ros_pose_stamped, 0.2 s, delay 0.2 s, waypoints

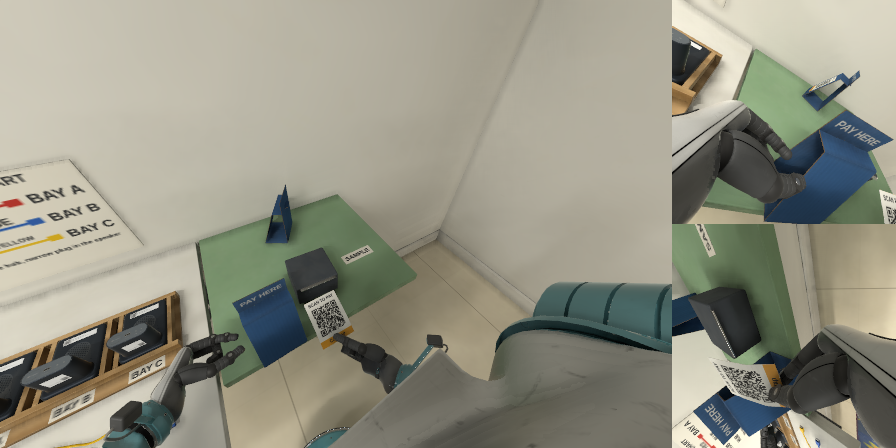R 282 -151 87, 77 54 34, 41 -1 -91, 0, tips 15 42 124, 17 52 125, 7 45 63. L 383 38 102, 3 -96 -28, -94 -12 31, 11, tips 15 -28 125, 16 -65 125, 7 -43 74. Base. Camera 130 -45 592, 62 -40 -68, -54 -84 0
right_pose: {position: {x: 0.2822, y: -0.1507, z: 0.0871}, orientation: {x: -0.540, y: 0.199, z: -0.465, w: 0.673}}
right_gripper: {position: 0.0000}
right_thumb: {thumb_x: 0.0150, thumb_y: 0.0423, thumb_z: 0.1239}
right_index: {index_x: 0.0165, index_y: 0.0525, index_z: 0.1251}
right_middle: {middle_x: 0.0068, middle_y: 0.0451, middle_z: 0.0630}
left_pose: {position: {x: 0.3830, y: 0.0385, z: 0.1017}, orientation: {x: 0.659, y: -0.453, z: 0.357, w: 0.482}}
left_gripper: {position: 0.0115}
left_thumb: {thumb_x: 0.0150, thumb_y: -0.0278, thumb_z: 0.1245}
left_index: {index_x: 0.0156, index_y: -0.0651, index_z: 0.1252}
left_middle: {middle_x: 0.0066, middle_y: -0.0434, middle_z: 0.0737}
base: {forward: 0.0000, left: 0.0000, turn_left: 0.000}

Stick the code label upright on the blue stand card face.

right_pose: {position: {x: 0.2784, y: -0.0739, z: 0.0756}, orientation: {x: -0.524, y: 0.167, z: -0.477, w: 0.685}}
right_gripper: {position: 0.0001}
right_thumb: {thumb_x: 0.0166, thumb_y: 0.0534, thumb_z: 0.1197}
right_index: {index_x: 0.0185, index_y: 0.0411, index_z: 0.1204}
right_middle: {middle_x: 0.0067, middle_y: 0.0441, middle_z: 0.0641}
left_pose: {position: {x: 0.3830, y: 0.0384, z: 0.1015}, orientation: {x: 0.659, y: -0.453, z: 0.357, w: 0.482}}
left_thumb: {thumb_x: 0.0159, thumb_y: -0.0277, thumb_z: 0.1244}
left_index: {index_x: 0.0156, index_y: -0.0645, index_z: 0.1251}
left_middle: {middle_x: 0.0065, middle_y: -0.0435, middle_z: 0.0725}
base: {forward: 0.0000, left: 0.0006, turn_left: 0.000}
